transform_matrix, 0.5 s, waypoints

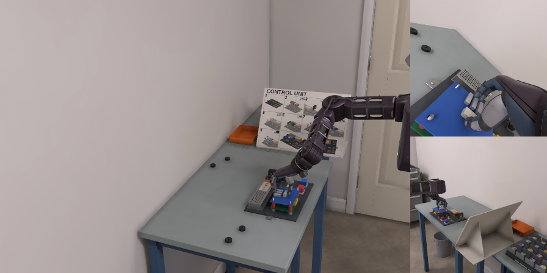R 519 94 67, 8 1 -100, 100 -1 8, 39, tips 13 11 104, 20 61 105, 5 63 105, -8 36 47, -18 35 43. Base. Camera 114 1571 992, 40 -82 -41, -91 -41 -5
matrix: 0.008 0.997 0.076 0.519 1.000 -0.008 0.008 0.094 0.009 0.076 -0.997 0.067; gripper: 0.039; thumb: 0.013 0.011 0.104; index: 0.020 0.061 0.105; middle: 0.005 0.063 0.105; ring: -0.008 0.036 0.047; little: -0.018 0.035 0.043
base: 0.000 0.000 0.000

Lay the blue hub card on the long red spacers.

matrix: -0.001 0.998 0.063 0.517 1.000 0.001 0.005 0.093 0.005 0.063 -0.998 0.066; gripper: 0.024; thumb: 0.013 0.031 0.101; index: 0.019 0.053 0.104; middle: 0.006 0.052 0.102; ring: -0.008 0.035 0.047; little: -0.018 0.035 0.042
